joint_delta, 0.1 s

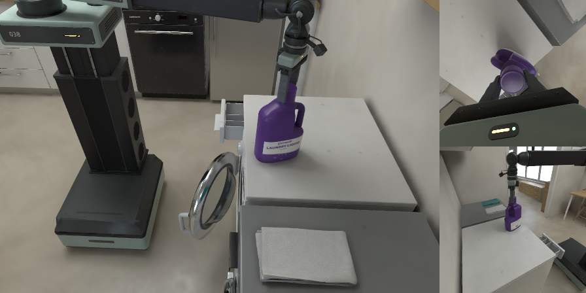R joints -73 359 0 -90 16, 302 843 1114, 1 0 -100, 85 -53 1, 57. Torso joints 870. Camera 1145 663 1656, -73 -3 -68, -4 100 1

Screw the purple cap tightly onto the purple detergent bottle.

R500501501500500490 T497
